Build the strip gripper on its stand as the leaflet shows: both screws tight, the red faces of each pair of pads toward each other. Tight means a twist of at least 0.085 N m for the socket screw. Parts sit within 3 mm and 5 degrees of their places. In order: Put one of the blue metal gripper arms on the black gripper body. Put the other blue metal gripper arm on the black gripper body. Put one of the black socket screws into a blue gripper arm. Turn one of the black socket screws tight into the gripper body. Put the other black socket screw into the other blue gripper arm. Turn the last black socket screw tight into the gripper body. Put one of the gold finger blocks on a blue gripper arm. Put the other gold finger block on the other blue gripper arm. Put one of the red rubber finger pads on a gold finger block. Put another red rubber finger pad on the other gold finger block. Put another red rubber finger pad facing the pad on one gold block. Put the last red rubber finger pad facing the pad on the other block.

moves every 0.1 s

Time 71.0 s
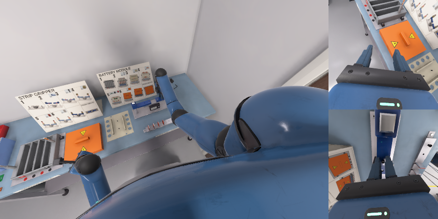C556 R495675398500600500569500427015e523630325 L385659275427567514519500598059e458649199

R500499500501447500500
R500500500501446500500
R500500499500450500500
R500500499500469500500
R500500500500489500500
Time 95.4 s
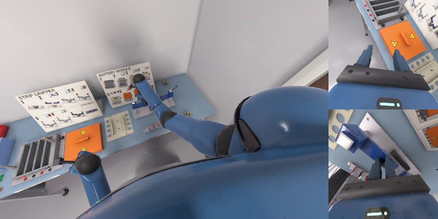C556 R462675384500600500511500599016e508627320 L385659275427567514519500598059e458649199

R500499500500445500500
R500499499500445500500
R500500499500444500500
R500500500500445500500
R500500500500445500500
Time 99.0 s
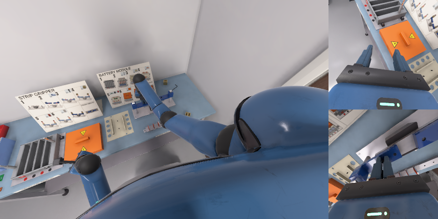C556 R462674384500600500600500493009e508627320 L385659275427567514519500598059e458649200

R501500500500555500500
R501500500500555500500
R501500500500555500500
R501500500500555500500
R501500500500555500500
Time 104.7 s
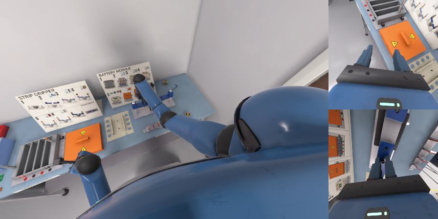C556 R462675384500600500580500440015e508627320 L385659275427567514519500598059e458649199

R500500500500445500500
R500499500500445500500
R500499500500445500500
R500500500500448500500
R500500500500468500500
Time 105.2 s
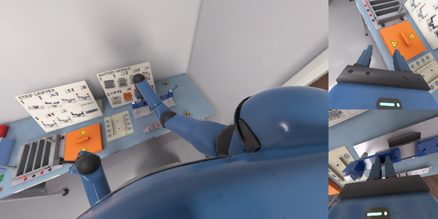C556 R462674384500600500596500528015e508627320 L385659275427567514519500598059e458649199

R500500500500489500500
hold
R500500499500500500485
hold
hold
hold
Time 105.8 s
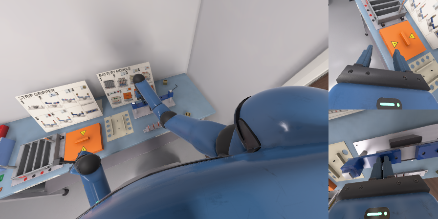C556 R462675384500600500593500537009e508627320 L385659275427567514519500598059e458649200

hold
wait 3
R501499500500523500500
R501499500500547500500
R501499500500555500500
R501499500500555500500
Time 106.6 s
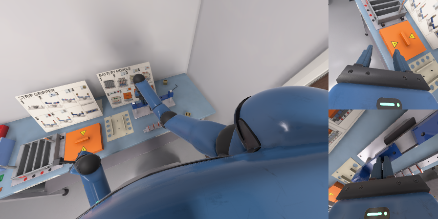C556 R462675384500600500600500493008e508627320 L385659275427567514519500598059e458649199

R501499500500555500500
R501499500500555500500
R501499500500555500500
R501499500500555499500
R501499500500555499500
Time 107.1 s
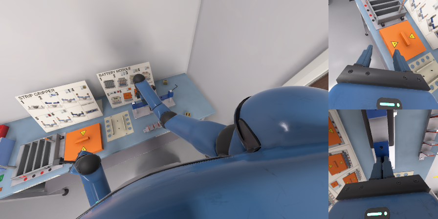C556 R462675384500600500544500410008e508627320 L385659275427567514519500598059e458649199

R501499500500555500500
R502499500500555500500
R502499500500555500500
R502499500500555500500
R501499500500556500500
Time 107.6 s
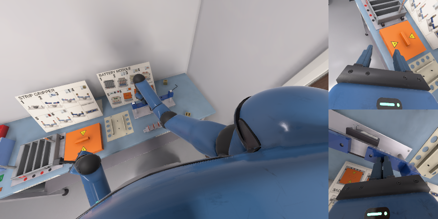C556 R462675384500600500445500417008e508627320 L385659275427567514519500598059e458649199

R501499500500556500500
R501499500500555500500
R501499499500555500500
R501499499500555500500
R501499499500555500500
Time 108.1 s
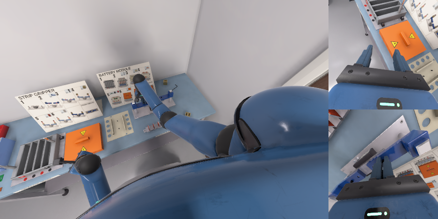C556 R462675384500600500401500517008e508627320 L385659275427567514519500598059e458649199

R501499499500555500500
R501499500500555500500
R501499500500555500500
R501499500500555500500
R501499500500555500500
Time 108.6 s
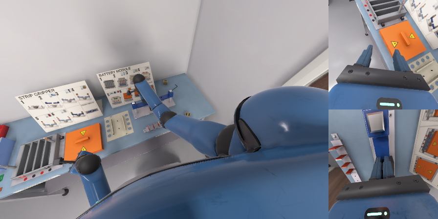C556 R462675384500600500465500594008e508627320 L385659275427567514519500598059e458649200

R501499500500555500500
R501499500500555500500
R500499500500555500500
R500498500500552500510
R501498500500532500507
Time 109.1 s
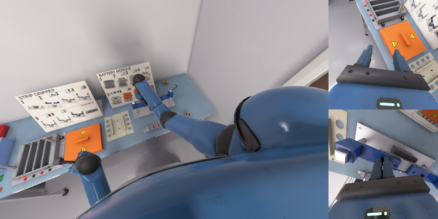C556 R462675384500600500562500578008e508627320 L385659275427567514519500598059e458649200

R501498500500511500500
hold
hold
hold
hold
hold
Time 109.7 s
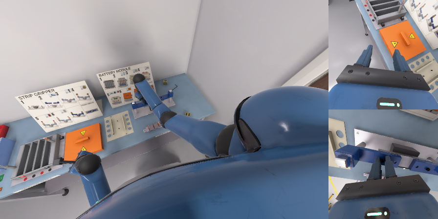C556 R462674384500600500569500572015e508627320 L385659275427567514519500598059e458649199

R500500500
R500500500
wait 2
R500500500501477500500
R500500500500455500500
R500500500500447500500
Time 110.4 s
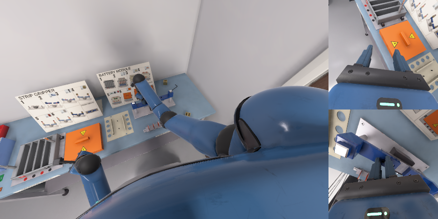C556 R462674384500600500533500595015e508627320 L385659275427567514519500598059e458649200

R500499500500447500500
R500500499500446500500
R500500500500446500500
R500500500500446500500
R500499500500446500500
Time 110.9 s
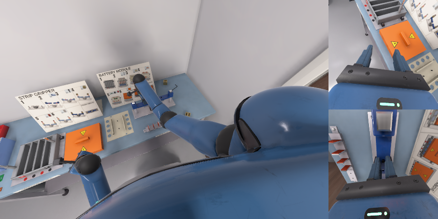C556 R462675384500600500436500577015e508627320 L385659275427567514519500598059e458649200

R500499500500446500500
R500500500500446500500
R500500500500447500500
R501500500500447500500
R501499500500446500500
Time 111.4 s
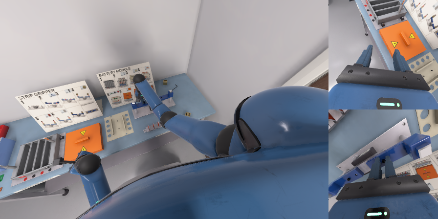C556 R462675384500600500401500486015e508627320 L385659275427567514519500598059e458649199

R500499499500446499500
R500500500500446499500
R500500500500446500500
R500499500500446500500
R500500500500447500500
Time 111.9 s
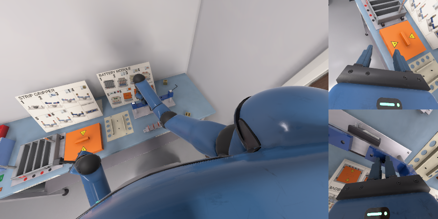C556 R462674384500600500451500413015e508627320 L385659275427567514519500598059e458649199

R500500500500447500500
R500500500500446500500
R500499499500446500500
R500499499500446500500
R500500500500446500500
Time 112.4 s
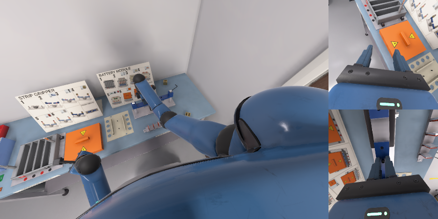C556 R462674384500600500557500418015e508627320 L385659275427567514519500598059e458649199

R500500500500447500500
R500500500500447500500
R500500500500446500500
R500499500500446500500
R500499500501450500500
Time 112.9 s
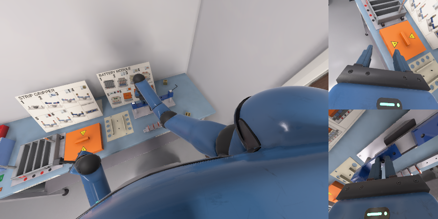C556 R462674384500600500600500505015e508627320 L385659275427567514519500598059e458649199

R500500500501469500500
R501500499500489500500
hold
R500500500500500500485
hold
hold
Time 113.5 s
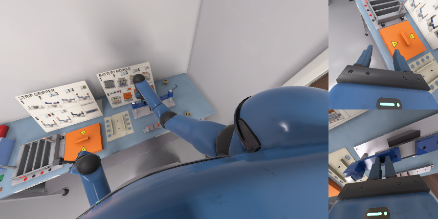C556 R462675384500600500597500524015e508627320 L385659275427567514519500598059e458649199

hold
hold
hold
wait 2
R501499500500523500500
R501499500500545500500
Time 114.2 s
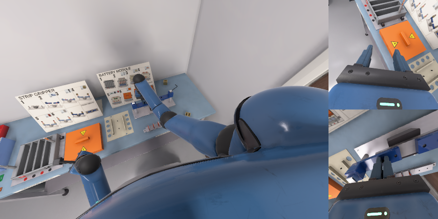C556 R462675384500600500599500510009e508627320 L385659275427567514519500598059e458649199

R501499500500552500500
R501499500500552500500
R501499500500552500500
R501499500500553500500
R501499500500553500500
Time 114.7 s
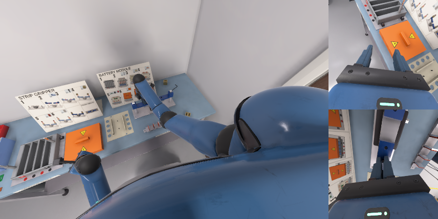C556 R462675384500600500563500422009e508627320 L385659275427567514519500598059e458649199

R501499500500552500500
R501499500500552500500
R501499500500553500500
R501499500500553500500
R501499500500552500500
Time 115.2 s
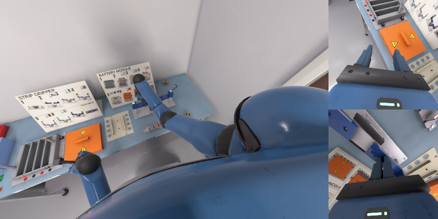C556 R462675384500600500469500405009e508627320 L385659275427567514519500598059e458649199

R501499500500552500500
R501499500500552500500
R501499500500553500500
R501499500500553500500
R501499500500552500500
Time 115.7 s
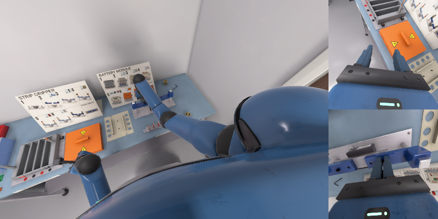C556 R462675384500600500403500474009e508627320 L385659275427567514519500598059e458649199

R501499500500552500500
R501499500500553500500
R501499500500553500500
R501499500500552500500
R501499500500552500500
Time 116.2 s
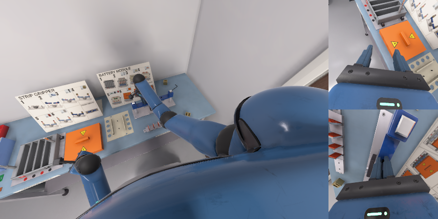C556 R462675384500600500426500567009e508627320 L385659275427567514519500598059e458649199

R501499500500553500500
R501499500500553500500
R500499499500553500500
R500499500500549500500
R500499500500530500500
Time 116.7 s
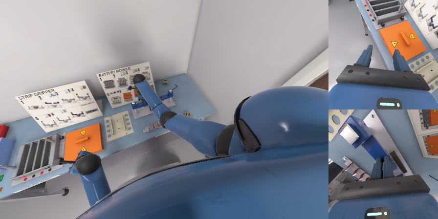C556 R462675384500600500514500599009e508627320 L385659275427567514519500598059e458649199

R500499500501511500500
hold
hold
R499499500500514500500
R499499500500529500500
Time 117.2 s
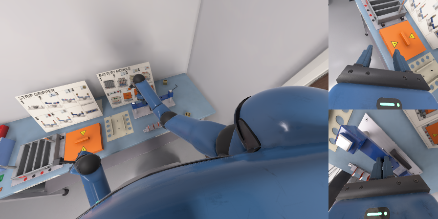C556 R462675384500600500531500595009e508627320 L385659275427567514519500598059e458649199

R500499500500535500500
R500499500500532500500
R500499500500520500500
hold
hold
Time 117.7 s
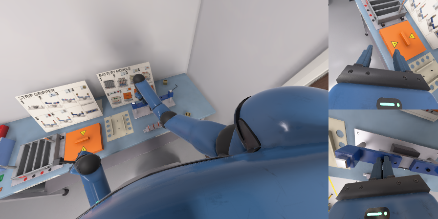C556 R462675384500600500569500573009e508627320 L385659275427567514519500598059e458649199

hold
hold
R501499500
R501498500
hold
hold
R501498500500500500510
R501498500500500500506
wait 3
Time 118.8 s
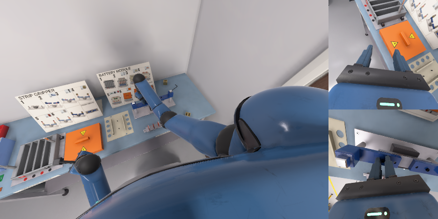C556 R462674384500600500569500573015e508627320 L385659275427567514519500598059e458649199

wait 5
R500500499
hold
hold
R499500500
hold
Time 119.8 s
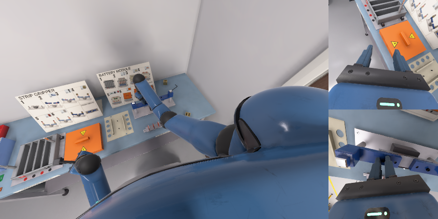C556 R462674384500600500569500573015e508627320 L385659275427567514519500598059e458649200

R500500500500497500500
R501500500500478500500
R501500500500457500500
R500499500500447500500
R500499500500446500500
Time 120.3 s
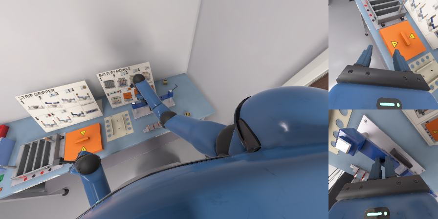C556 R462674384500600500522500598015e508627320 L385659275427567514519500598059e458649200

R500500500500446500500
R500500500500446500500
R500500500500446500500
R500500500500445500500
R500500500500445500500
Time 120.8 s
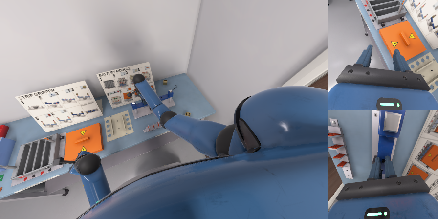C556 R462675384500600500427500569015e508627320 L385659275427567514519500598059e458649199

R500499500500446500500
R500499499500446500500
R500500499500446500500
R500500500500446500500
R500499500500446500500
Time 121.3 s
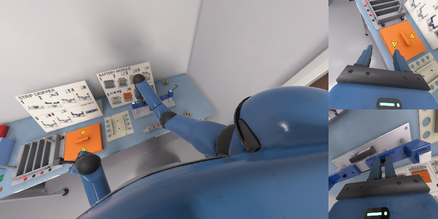C556 R462675384500600500404500473015e508627320 L385659275427567514519500598059e458649200

R500499500500446500500
R500500500500446499500
R500500500500446499500
R500500500500446500500
R500500500500446500500
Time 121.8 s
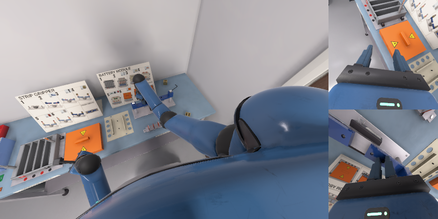C556 R462674384500600500473500404015e508627320 L385659275427567514519500598059e458649199

R501500500500446500500
R500499500500446500500
R500499500500446500500
R500500500500445500500
R500500499500445500500
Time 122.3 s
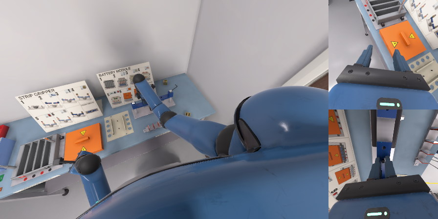C556 R462674384500600500569500427015e508627320 L385659275427567514519500598059e458649199

R500499500500446500500
R500500500500446500500
R500500500500446500500
R500500500500450500500
R500499500500469500500
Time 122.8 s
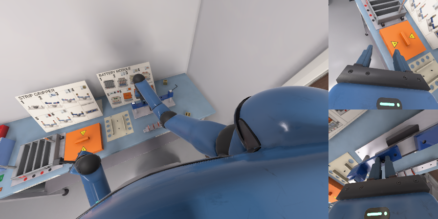C556 R462674384500600500598500519015e508627320 L385659275427567514519500598059e458649199

R500499500500489500500
hold
R501500499500500500485
hold
R500500500
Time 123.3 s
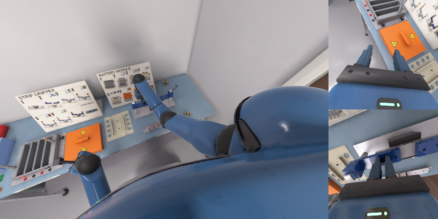C556 R462674384500600500596500529015e508627320 L385659275427567514519500598059e458649199

hold
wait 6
R501499500
hold
hold
R501499501501523500500
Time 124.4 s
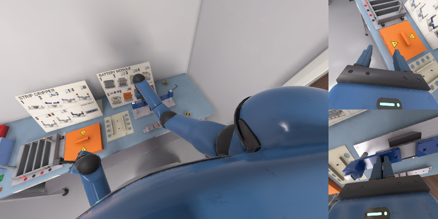C556 R462674384500600500596500529008e508627320 L385659275427567514519500598059e458649199

R501499501501545500500
R501499500500553500500
R501500500500554500500
R501500500500554500500
R501500500500553500500
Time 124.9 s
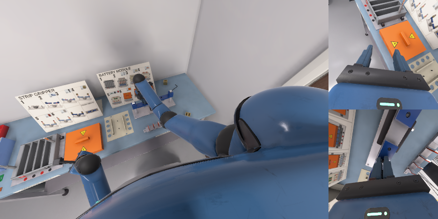C556 R462674384500600500580500440008e508627320 L385659275427567514519500598059e458649199

R501500500500553500500
R501500499500553500500
R500500499500554500500
R500500499500554500500
R500500500500553500500
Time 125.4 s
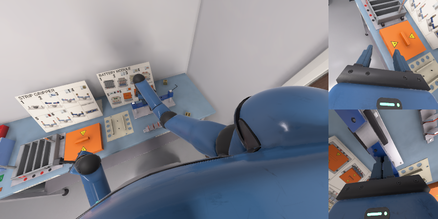C556 R462674384500600500492500400008e508627320 L385659275427567514519500598059e458649199

R500499500500553500500
R500499500500554500500
R500500501500554501500
R500500501501553500500
R501500501501553500500
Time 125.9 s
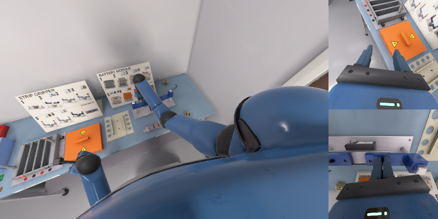C556 R462674384500600500412500453008e508627320 L385659275427567514519500598059e458649200

R501500500500553500500
R501500500500554500500
R501500501500554500500
R501500500500554500500
R501500500500553500500
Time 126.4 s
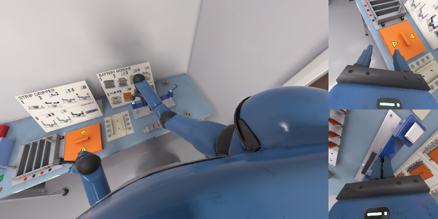C556 R462674384500600500409500541009e508627320 L385659275427567514519500598059e458649199

R501500499500553500500
R501500500500554500500
R501499499500554500500
R500499500500553500500
R500500500500550500500
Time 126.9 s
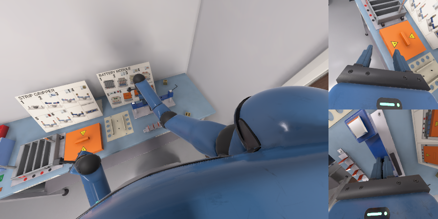C556 R462674384500600500486500599009e508627320 L385659275427567514519500598059e458649199

R500500500501531500500
R500500500500511500500
hold
hold
R499500500500514500500
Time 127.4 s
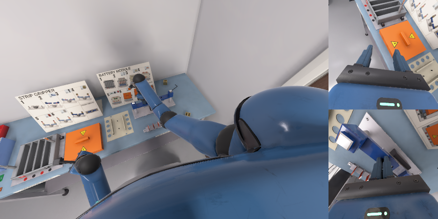C556 R462674384500600500524500597008e508627320 L385659275427567514519500598059e458649200

R499500501500529500500
R500500501501535500500
R500500501501533500500
R500500501500520500500
R501500500500507500500
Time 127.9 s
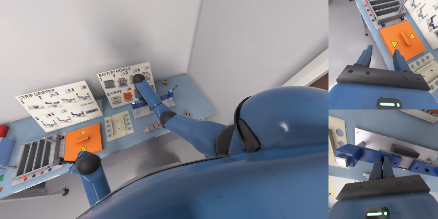C556 R462674384500600500568500573009e508627320 L385659275427567514519500598059e458649200

hold
hold
R501500500500500500510
hold
hold
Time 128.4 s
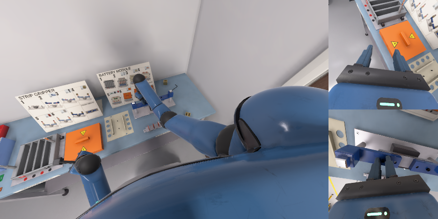C556 R462674384500600500569500572019e508627320 L385659275427567514519500598059e458649200

hold
R500499500
hold
hold
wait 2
R507496493
